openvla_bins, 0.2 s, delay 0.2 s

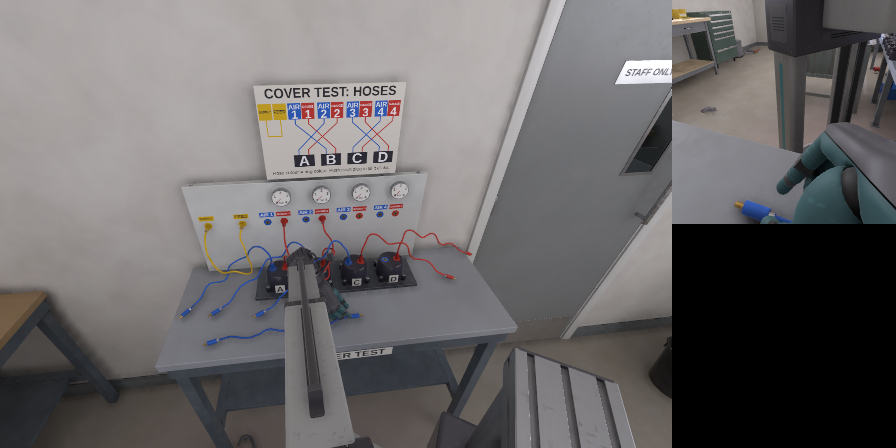R 36 286 990, 61 56 57, 18 60 -78, 8, tips 15 28 122, 15 67 123, 6 36 87, -8 32 78, -19 32 71. Base. Head -64 35. Camera 1696, 0 -82 -58

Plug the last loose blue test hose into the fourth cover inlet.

131 134 133 126 130 128 23 128 128 128 128 128 128 128 128 128 128 128 128 128 128 128 128 128 128 128 128
